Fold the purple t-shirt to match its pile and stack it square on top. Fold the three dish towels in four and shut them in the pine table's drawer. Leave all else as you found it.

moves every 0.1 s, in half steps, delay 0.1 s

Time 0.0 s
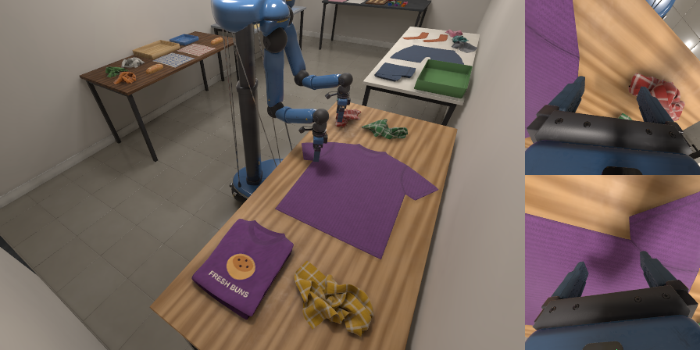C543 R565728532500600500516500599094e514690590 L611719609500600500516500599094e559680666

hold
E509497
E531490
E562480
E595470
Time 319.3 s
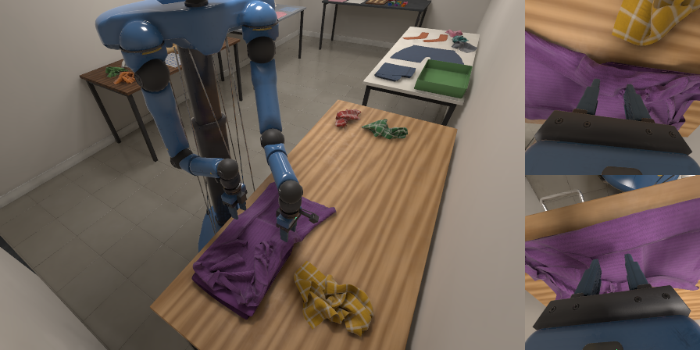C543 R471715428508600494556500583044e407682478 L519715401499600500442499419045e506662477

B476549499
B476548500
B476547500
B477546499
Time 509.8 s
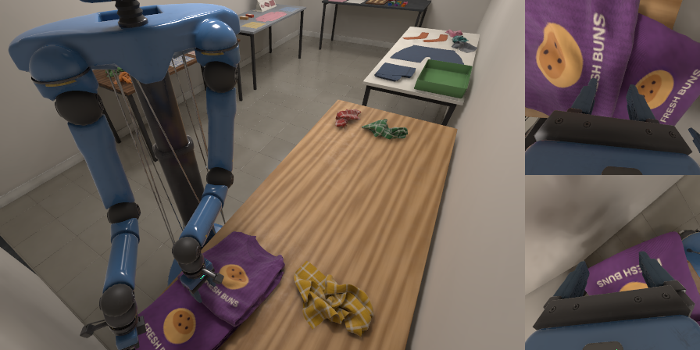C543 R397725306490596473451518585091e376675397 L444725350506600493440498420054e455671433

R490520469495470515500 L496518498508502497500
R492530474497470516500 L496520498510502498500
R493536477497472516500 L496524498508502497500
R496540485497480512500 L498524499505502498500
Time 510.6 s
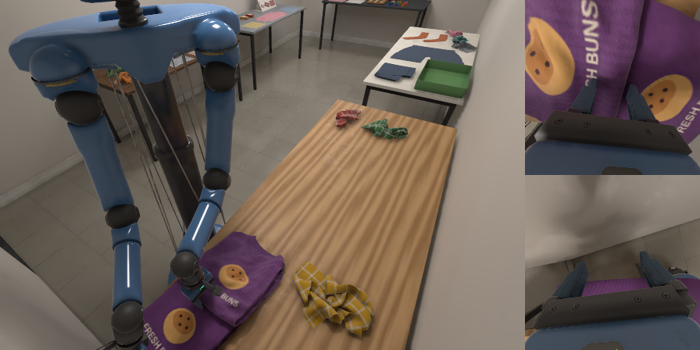C543 R394741298483593466425510565093e378673392 L443736350509600501438507422054e453668427

R500526500 L500514500
R499512502 L500506500
R499502502
hold
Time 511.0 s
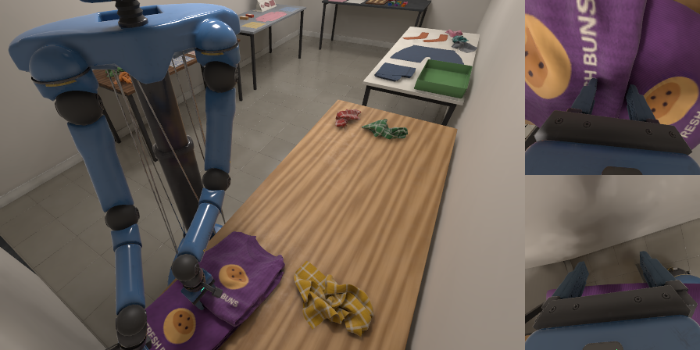C543 R395746298483593466425510565093e379672391 L443738349509600501438507422054e453667426

hold
hold
L500502500500500500492
hold
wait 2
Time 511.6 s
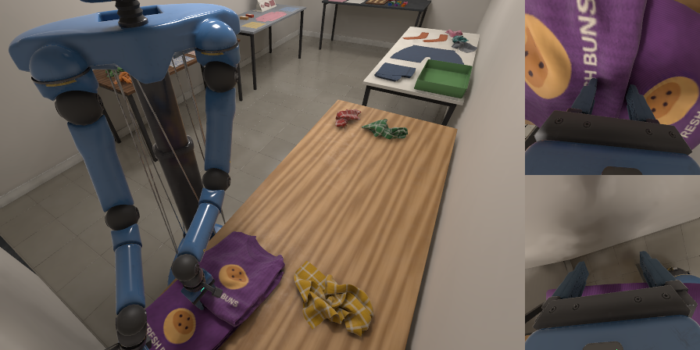C543 R395746298483593466425510565093e379672391 L443738350509600501438507422054e453667426

hold
hold
L501502498500500500490
L500502500500500500490
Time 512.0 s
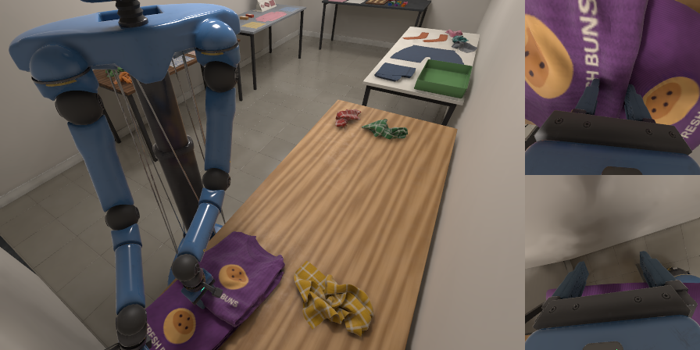C543 R395746298483593466425510565093e379672391 L444738350510600502438508422037e453667426

hold
L499502497
L499502497497500501492
hold
hold
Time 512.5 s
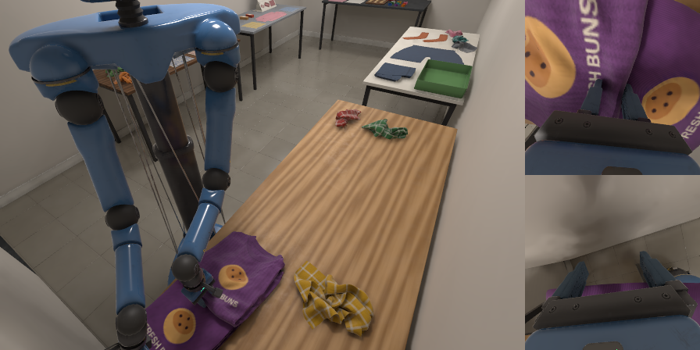C543 R395746298483593466425510565093e379672391 L443738350510600502438507422037e453667426

hold
L498502499500500500500
hold
hold
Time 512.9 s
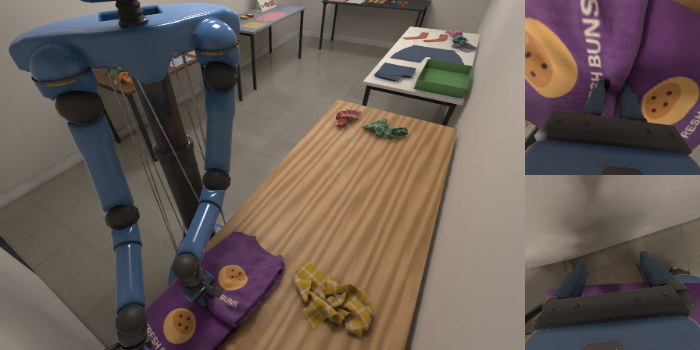C543 R395746298483593466425510565093e379672391 L443738350510600502438507422030e453667426

L500502500500500500492
hold
hold
L499504497497500501490
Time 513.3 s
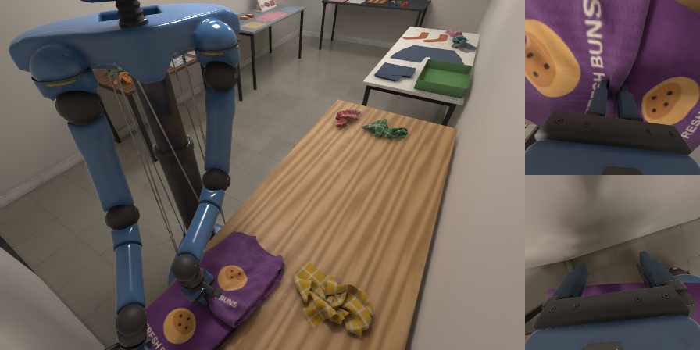C543 R395746298483593466425510565093e379672391 L443738350510599502438508422022e453667426

L499504497497500501490
L498504499500500500495
hold
hold
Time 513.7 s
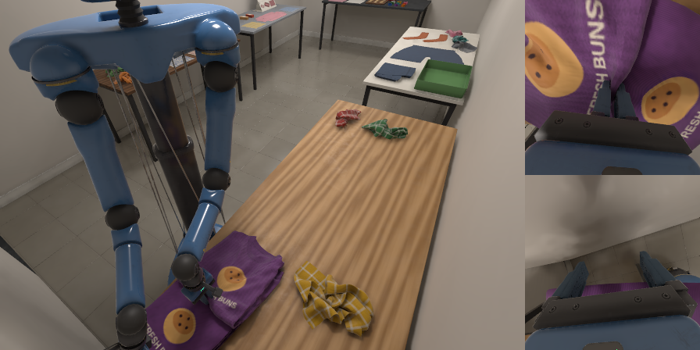C543 R395746298483593466425510565093e379672391 L443738350510599502438508422013e453667426

L498504499499500502504
L498504499497500501490
hold
hold
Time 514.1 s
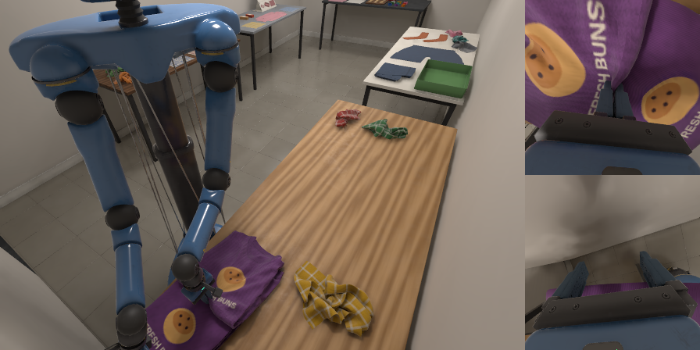C543 R395746298483593466425510565093e379672391 L444738350510600502438507422008e453667426

hold
hold
hold
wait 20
R504500502 L498498499
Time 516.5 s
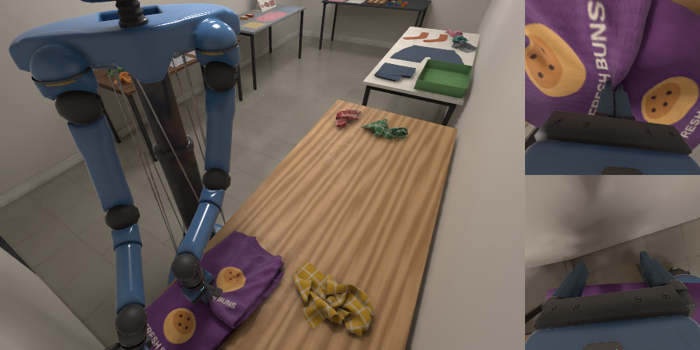C543 R395746298483593466425510565093e379672391 L443738350510599501438507422007e453667426

R506502505 L500490500
R510502511 L501486498502500501500
R515500515 L501484498501498503500
R516500518501498498500 L499490497497498503500
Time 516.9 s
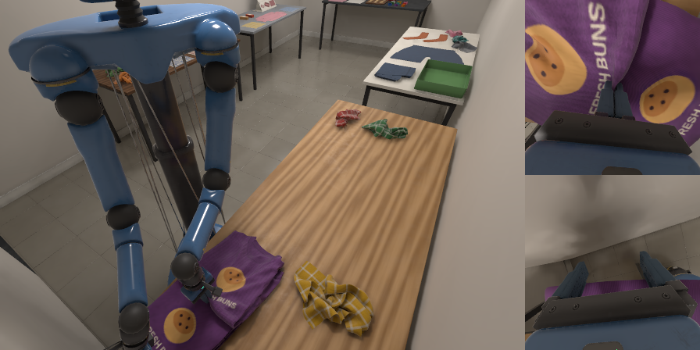C543 R396746300483593466425510565093e379672392 L443736349509600502438507422006e453668426

R518500519503498499500 L500496500495500502500
R518500519503498499500 L500498500495500502500
R517500516503498497500 L501498498496500505500
R517500516503498497500 L501498498496500505500
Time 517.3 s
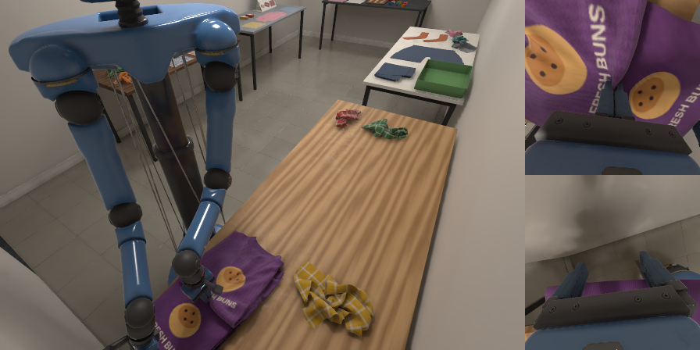C543 R400746304484593467424510564093e379673395 L443735349507600499439503421006e454669428

R519500517503496497500 L501500498495500502500
R519500517504496500500 L500498500495500502500
R519500517504498500500 L500498500496500505500
R518500519503498497500 L501500498496500505500
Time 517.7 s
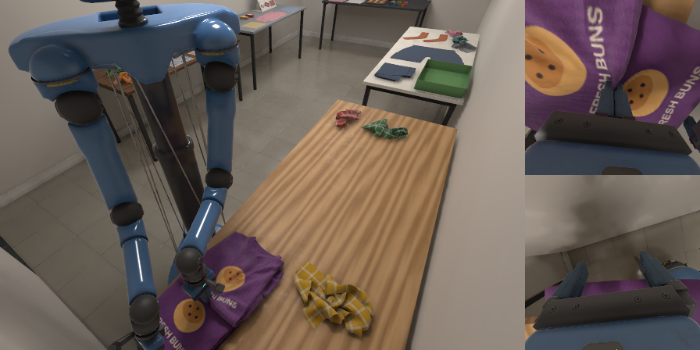C543 R404746307486594470423509563093e380674396 L444734349505600495439499421006e455670430

R520500518503498497500 L501498498494500504500
R520500518503498499500 L500498500495500502500
R519500517504498500500 L501500503495498502500
R519500517505496498500 L502498501494498504500
